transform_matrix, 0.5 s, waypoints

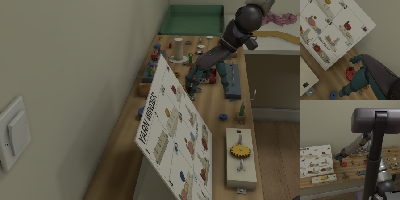R 596 258 126, 1 0 -100, 93 37 0, 95, tips 15 -8 124, 24 102 126, 7 103 126, -10 41 66, -22 39 59. Base. Camera 511 1317 673, 22 -85 -48, -97 -23 -3
matrix: -0.374 0.927 0.005 0.596 0.927 0.374 0.000 0.258 -0.002 0.005 -1.000 0.126; gripper: 0.095; thumb: 0.015 -0.008 0.124; index: 0.024 0.102 0.126; middle: 0.007 0.103 0.126; ring: -0.010 0.041 0.066; little: -0.022 0.039 0.059
base: 0.000 0.000 0.000

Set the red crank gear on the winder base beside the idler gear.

matrix: -0.263 0.965 0.005 0.684 0.965 0.263 0.005 0.209 0.004 0.006 -1.000 0.059; gripper: 0.096; little: -0.021 0.039 0.059
